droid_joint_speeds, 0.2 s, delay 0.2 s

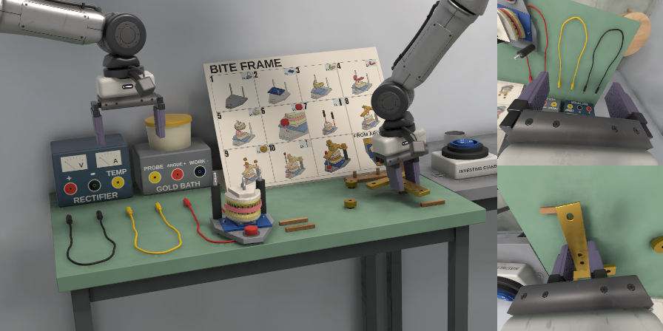R joints -38 35 -33 87 -4 -42 47, -12 -343 887, -1 -13 -99, -5 99 -13, 25. L joints -24 47 -70 125 -9 -74 79, -7 190 1054, 0 0 -100, 0 100 0, 94. Torso joints 745. Base. Camera -1326 369 1337, 93 -27 -26, -30 -95 -6

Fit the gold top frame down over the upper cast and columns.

[-0.16, -0.27, -0.01, 0.41, -0.26, -0.38, 0.09, 0.85, 0.00, 0.00, 0.00, 0.00, 0.00, 0.00, 0.00, 0.00, 0.000, 0.000, 0.000, 0.00]
